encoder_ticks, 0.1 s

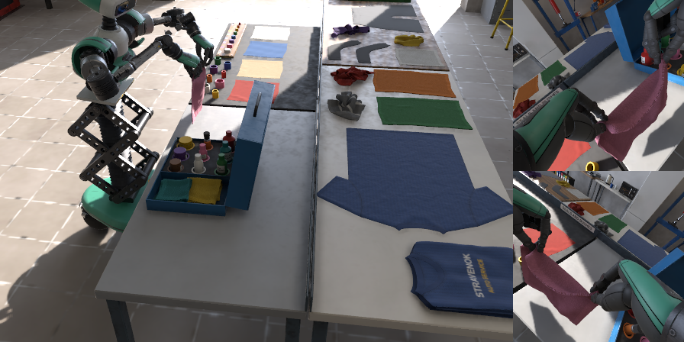R joints 104 65 -79 128 80 -68 56, 453 -113 1072, -2 22 -97, 96 26 4, 0, tips 14 40 125, 22 51 126, 8 52 126, -10 43 56, -22 42 51. L joints 88 56 -67 126 71 -72 56, 457 72 1046, -3 -22 -97, -95 32 -5, 0, tips 14 -39 125, 25 -51 126, 1 -51 125, -10 -43 56, -22 -42 51. Torso joints 239. Base. Camera 992 -2096 2002, -10 81 -58, 99 13 0
3236,2788,1151,3503,2954,1278,2682,0,14,40,125,22,51,126,8,52,126,-10,43,56,-22,42,51,3049,2686,1289,3486,2852,1232,2685,0,14,-39,125,25,-51,126,1,-51,125,-10,-43,56,-22,-42,51,239,0,0,2048

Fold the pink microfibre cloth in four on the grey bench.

3243,2783,1161,3497,2970,1268,2682,0,18,69,112,19,35,119,5,39,119,-10,43,55,-21,42,51,3061,2684,1299,3488,2868,1212,2698,0,18,-67,112,21,-38,120,5,-39,119,-10,-43,56,-21,-42,51,239,0,0,2048
